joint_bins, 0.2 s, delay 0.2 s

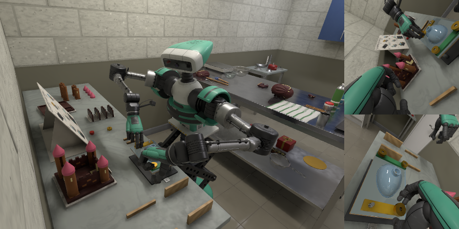R joints 113 33 -100 119 88 -48 17, 398 65 90, 0 -2 -100, 32 95 -2, 36, tips 15 22 124, 24 73 125, 6 72 126, -10 40 66, -21 40 59. L joints 101 82 -78 88 133 -74 -87, 519 366 187, 39 -13 -91, -4 99 -16, 16, tips 17 -26 107, 17 -69 108, 6 -44 74, -10 -40 66, -21 -39 60. Torso joints 206. Base. Camera 770 787 658, -55 -70 -45, -80 59 7

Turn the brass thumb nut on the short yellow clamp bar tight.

110 108 147 91 166 82 31 93 128 128 128 128 128 128 128 128 128 128 128 128 128 128 128 128 128 128 128 128 128 128 41 128 128 128 128 128 128 128 128 128 128 128 128 128 128 128 128 128 128 128
